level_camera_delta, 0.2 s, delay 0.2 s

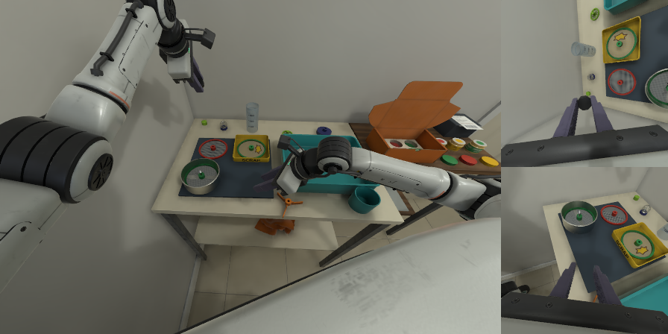R 37 451 326, -52 80 30, 51 0 86, 42. L -170 235 574, 1 77 63, 4 63 -77, 30. Camera 553, 0 75 66, 100 0 0

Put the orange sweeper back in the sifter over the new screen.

R585523471499509498500 L500500500500500500470
